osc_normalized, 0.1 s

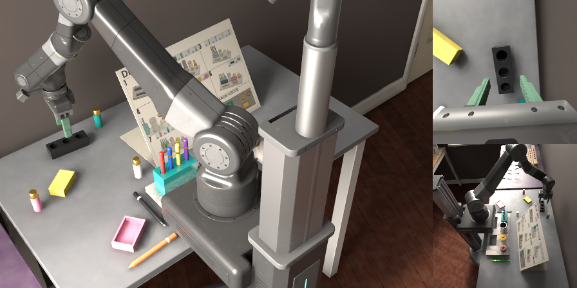R 604 171 884, 0 1 -100, 99 -11 0, 57. Base. Camera -650 581 1926, 59 -45 -67, -62 -78 -2

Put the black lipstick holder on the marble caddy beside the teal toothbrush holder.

[-0.002, 0.002, -0.024, -0.001, 0.000, 0.007, -0.03, 0.000, 0.000, 0.000]
